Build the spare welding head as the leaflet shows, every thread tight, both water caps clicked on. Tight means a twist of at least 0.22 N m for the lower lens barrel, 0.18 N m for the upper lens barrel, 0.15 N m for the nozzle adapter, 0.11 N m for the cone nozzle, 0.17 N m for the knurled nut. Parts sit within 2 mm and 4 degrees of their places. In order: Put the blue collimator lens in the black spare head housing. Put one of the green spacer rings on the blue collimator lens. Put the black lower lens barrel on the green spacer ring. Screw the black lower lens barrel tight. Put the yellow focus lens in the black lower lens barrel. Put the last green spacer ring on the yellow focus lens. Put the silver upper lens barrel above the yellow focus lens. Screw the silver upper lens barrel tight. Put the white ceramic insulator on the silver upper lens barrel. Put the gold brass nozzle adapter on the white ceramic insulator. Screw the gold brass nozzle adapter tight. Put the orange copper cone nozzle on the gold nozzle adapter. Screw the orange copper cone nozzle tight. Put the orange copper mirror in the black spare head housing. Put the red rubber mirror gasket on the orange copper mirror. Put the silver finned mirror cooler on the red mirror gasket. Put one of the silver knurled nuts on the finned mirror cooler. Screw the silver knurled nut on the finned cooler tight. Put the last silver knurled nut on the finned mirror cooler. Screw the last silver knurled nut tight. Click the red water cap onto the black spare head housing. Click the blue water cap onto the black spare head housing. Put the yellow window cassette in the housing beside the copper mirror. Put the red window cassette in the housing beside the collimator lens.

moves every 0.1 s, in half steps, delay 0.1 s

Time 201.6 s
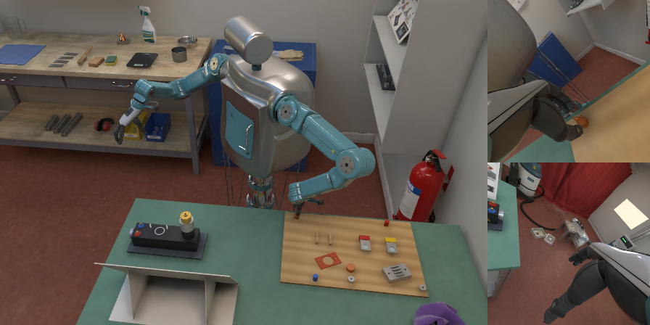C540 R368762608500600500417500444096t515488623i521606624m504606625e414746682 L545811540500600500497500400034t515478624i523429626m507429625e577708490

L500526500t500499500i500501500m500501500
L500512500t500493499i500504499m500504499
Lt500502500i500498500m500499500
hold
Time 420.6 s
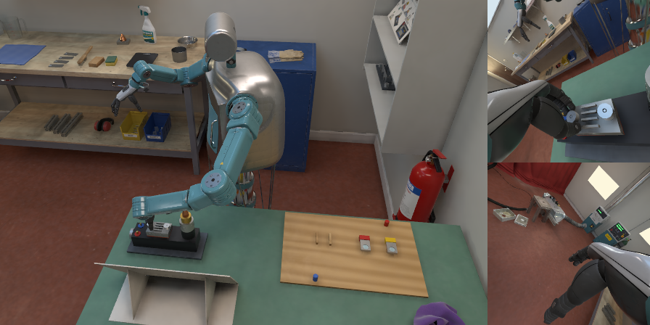C540 R353762659500600500403500475096t515488623i521606624m504606625e421746713 L399796511500600500536500407023t515472624i523433625m507434625e470723482

L499500502500506500500t500501500i500504500m500499500
Lt500501500i500504500m500499500
L500500500500504500500i500504500
L500500500500508500500t500498499i501500500
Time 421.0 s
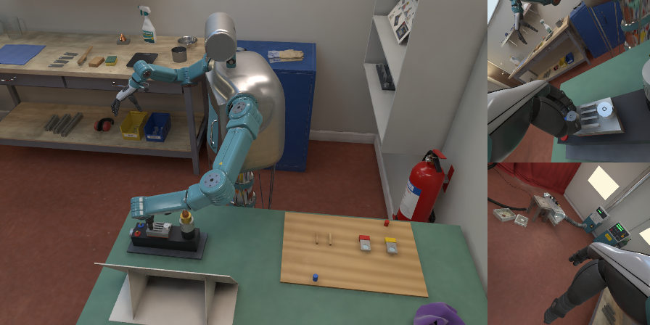C540 R353762659500600500403500475096t515488623i521606624m504606625e421746713 L399796511500600500532500405020t515471625i524438625m507436625e469724483

L498500499500522500500t501488497i499504499m500505498
L498500499500538500500t502481495i499507498m499508497
L500500500500546500500t501481494i498508497m499508497
L499500502500548500500t500480493i498511496m499509497
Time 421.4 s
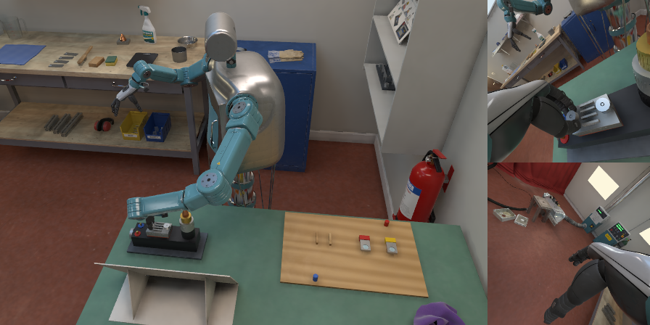C540 R353762659500600500403500475096t515488623i521606624m504606625e421746713 L399796511500600500517500401016t516469624i524438626m506437625e465725484

L499500502500548500500t499477491i498513495m500510496e456498521
L499500502500548500500t499474489i498515494m500511495
L499498502500546500500t498471488i498516494m500512495
L500498503500546500500t498469486i497517494m500513494
